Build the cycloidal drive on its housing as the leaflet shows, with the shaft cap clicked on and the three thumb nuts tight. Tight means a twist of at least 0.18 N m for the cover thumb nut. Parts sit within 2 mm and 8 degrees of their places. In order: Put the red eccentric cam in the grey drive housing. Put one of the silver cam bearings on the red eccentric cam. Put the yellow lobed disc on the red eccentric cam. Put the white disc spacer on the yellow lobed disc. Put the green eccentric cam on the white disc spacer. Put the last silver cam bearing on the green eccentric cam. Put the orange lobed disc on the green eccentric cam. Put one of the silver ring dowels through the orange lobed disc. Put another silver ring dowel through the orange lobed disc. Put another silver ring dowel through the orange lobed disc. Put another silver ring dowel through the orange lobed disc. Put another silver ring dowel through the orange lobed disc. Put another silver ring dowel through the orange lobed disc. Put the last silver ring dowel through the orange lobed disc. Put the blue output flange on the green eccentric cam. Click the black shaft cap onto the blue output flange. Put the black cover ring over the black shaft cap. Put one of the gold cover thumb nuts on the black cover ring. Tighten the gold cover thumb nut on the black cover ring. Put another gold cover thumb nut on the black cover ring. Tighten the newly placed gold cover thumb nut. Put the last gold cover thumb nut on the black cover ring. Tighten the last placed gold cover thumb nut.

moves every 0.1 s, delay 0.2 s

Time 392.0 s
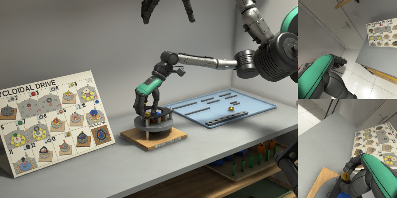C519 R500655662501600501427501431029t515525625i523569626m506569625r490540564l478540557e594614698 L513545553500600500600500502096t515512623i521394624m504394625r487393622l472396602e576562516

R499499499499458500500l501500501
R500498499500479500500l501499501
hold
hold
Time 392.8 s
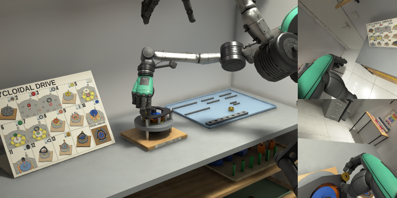C519 R499654662500600500488500401029t515525625i523569626m506569625r490540566l479539559e581606689 L513545553500600500600500502096t515512623i521394624m504394625r487393622l472396602e576562516

Rt500500499i500498499m500494499
R501500500500503500500t500500499i500499499m500494499
R501500500500506500500t500503499i500496499m500499499
R501499501500518500500t501511498i499493499m500498499r500500499l500500499
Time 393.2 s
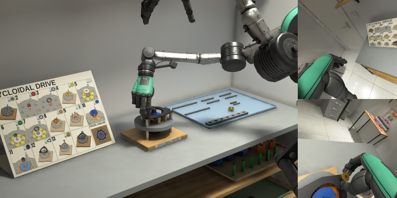C519 R499654662500600500485500401020t515528625i524564626m506563626r490540566l479539559e582606689 L513545552500600500600500502096t515512623i521394624m504394625r487393622l472396602e576562516

R501499501500537500500t502517496i499491498m500495497r500500497l500500497
R501499501499550500500t503518495i498490497m500493497l501500497
R502499501499553500500t503518494i498489496m499491496r500500497
R502499500499553501500t503517495r500500497l501501498
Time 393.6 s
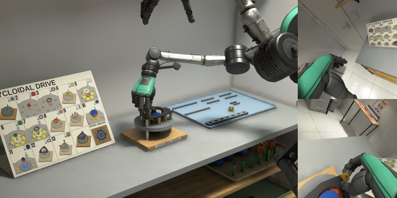C519 R499655662500600501449501414018t514531624i524564626m507563625r490540564l479539558e593613698 L513545552500600500600500502096t515512623i521394624m504394625r487393622l472396602e576562516

R501499499499553501500i498488496l500500498
R501499499499554501500r500500497l500500498
R501499499500555500500r500500497l500500498
R501499499500556500500
